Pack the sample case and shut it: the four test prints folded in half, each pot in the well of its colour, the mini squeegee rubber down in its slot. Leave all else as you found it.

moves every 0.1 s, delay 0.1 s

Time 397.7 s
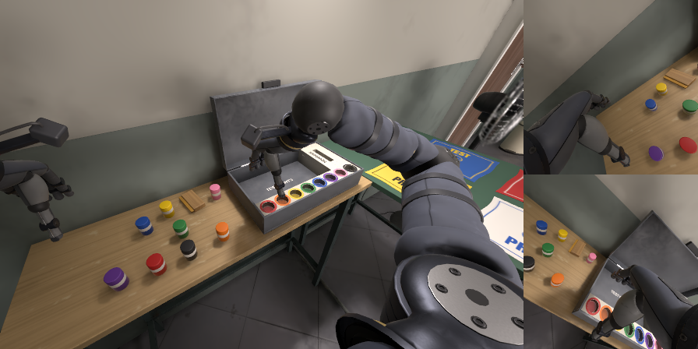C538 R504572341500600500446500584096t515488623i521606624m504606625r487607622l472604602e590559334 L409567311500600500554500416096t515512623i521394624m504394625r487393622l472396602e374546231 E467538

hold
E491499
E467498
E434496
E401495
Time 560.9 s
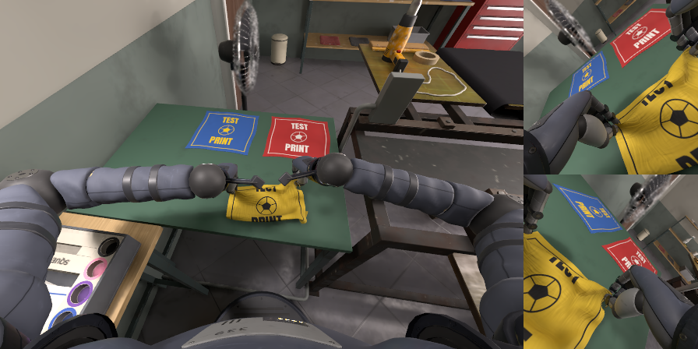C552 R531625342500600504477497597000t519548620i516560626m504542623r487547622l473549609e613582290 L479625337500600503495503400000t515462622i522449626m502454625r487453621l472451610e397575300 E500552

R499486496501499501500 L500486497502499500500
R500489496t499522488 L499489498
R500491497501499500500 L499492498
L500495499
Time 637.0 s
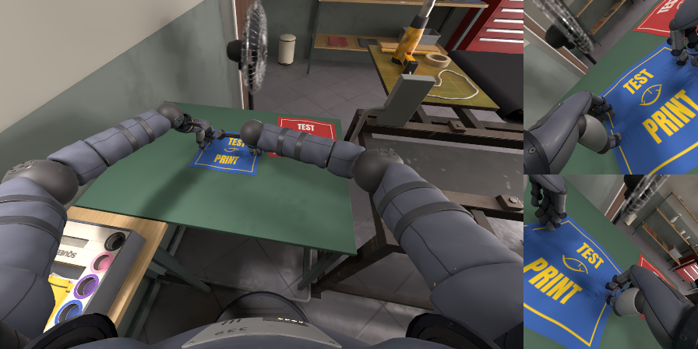C552 R494635382500600501509499600000t516551620i525559627m504571625r487559622l472561609e562578315 L448633394500600499466499406034t515477624i521429626m501429626r487428622l472426609e400574303 E500552

L501505500
L501505500
L501504500
Lm501500500
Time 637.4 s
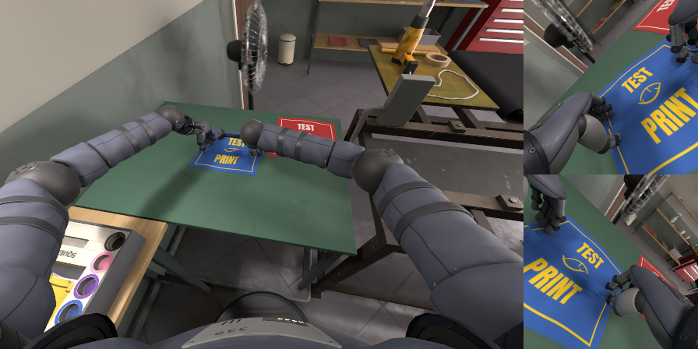C552 R494635382500600501509499600000t516551620i525559627m504571625r487559622l472561609e562578315 L448635394500600499466499406033t515477624i521429626m501429625r487428622l472426609e401574303 E500552

L500503499m502500500
Lm503500500
L501503499
Lm503500500
hold
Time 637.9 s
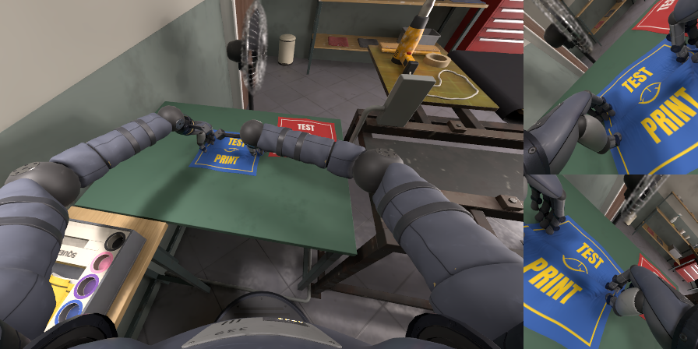C552 R494635382500600501509499600000t516551620i525559627m504571625r487559622l472561609e562578315 L448635394500600500466500406033t515477624i521429625m504429625r487428622l472426609e401575303 E500552

Li500502500m502501500r500502500l500502500
Lt500496500i500505500m500504500r500505500l500506500
L500503499m499504500
L500503498i500506499m499504500r500505500l500505500
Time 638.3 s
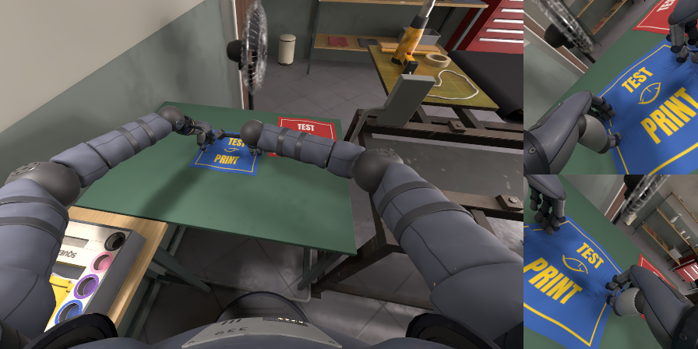C552 R494635382500600501509499600000t516551620i525559627m504571625r487559622l472561609e562578315 L448635395500600500466500406029t515475624i521430626m505432625r487432622l472431609e401575303 E500552

L499503497t500497500i500507499m499505500r500505500l500505500
L499503497r500505500l500505500
L499503497t500497500i500505500m500505500r500505500l500505500
L498503497t500497501i500504501m500505500r500505500l500505500
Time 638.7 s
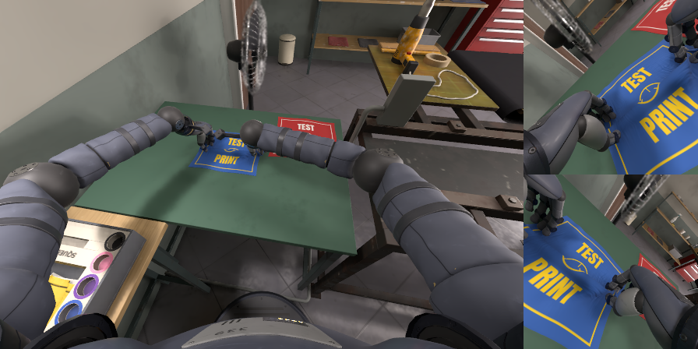C552 R494635382500600501509499600000t516551620i525559627m504571625r487559622l472561609e562578315 L448635394500600500466500406022t515472624i521436625m504434625r487437622l472436609e400575303 E500552

Lt500497501m500506500r500505500l500505500
L498503497t500496500i500506500m500500499r500505500l500505500
Lt500494499i500507499r500505500l500505500
Lt500494499i500507499r500505500l500505500
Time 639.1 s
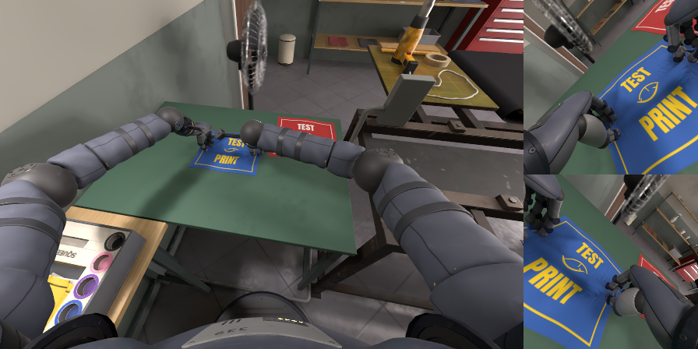C552 R494635382500600501509499600000t516551620i525559627m504571625r487559622l472561609e562578315 L448635393500600500466500406015t515469625i521440626m504436625r487443622l472442609e399575302 E500552

Lt500495500i500508499r500506500l501505500
Li500507499r500506500l501505500
Lt500496500i500502499r500506500l500505500
Lt500495500m500499501
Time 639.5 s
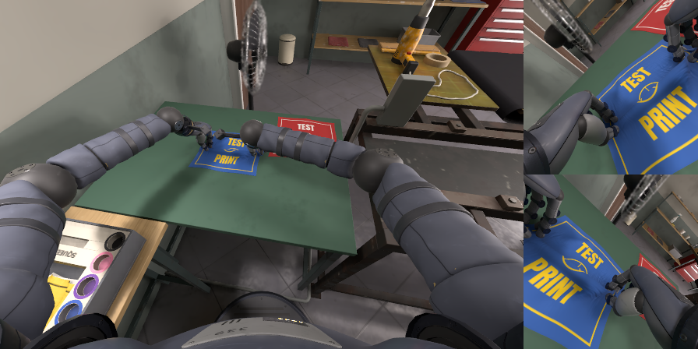C552 R494635382500600501509499600000t516551620i525559627m504571625r487559622l472561609e562578315 L448635393500600500466500406009t515464624i521444626m504436625r487450622l473448609e399575302 E500552

Lt500495500l500502500
Lt500494499
R499501501i494475489 L499504500t500493500
hold
